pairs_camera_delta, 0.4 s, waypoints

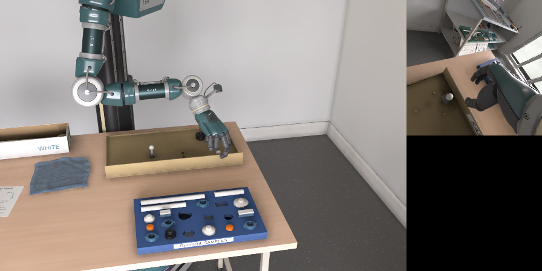R 46 49 1496, 1 88 48, 67 34 -66, 44, tips 15 17 124, 24 77 125, 7 76 125, -10 41 66, -21 39 60. Base. Camera 1600, 0 -87 -49

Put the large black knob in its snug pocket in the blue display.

position x=-46 y=-78 z=+142 rotation rx=+1.0 ry=-17.4 rz=-9.1 grip=-1 thumb thumb_x=+0 thumb_y=+0 thumb_z=+0 index index_x=+0 index_y=-1 index_z=+0 middle middle_x=+0 middle_y=-1 middle_z=+0 ring ring_x=+0 ring_y=+0 ring_z=+0 little little_x=+0 little_y=+0 little_z=+0 | base forward=+0 left=+0 turn_left=+0.0
